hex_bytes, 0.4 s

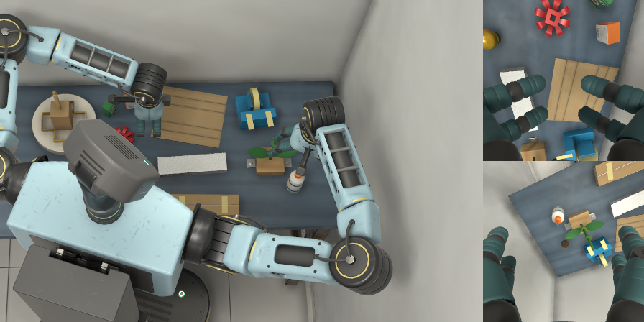R 247 1602 637, -4 100 2, -95 -4 32, 112, tips 19 -66 131, 19 66 131, -19 66 131, -19 -66 131. L -99 1759 791, -4 99 10, -3 -10 99, 30, tips 19 23 109, 19 -23 109, -19 -23 109, -19 23 109. Base. Camera 2667, 7 93 36, 100 -7 0

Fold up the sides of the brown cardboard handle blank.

7418C57F34B37979DD000800800800800800800800800800800800800800800800800800800BAB800800800800800800800800800800800800800800800
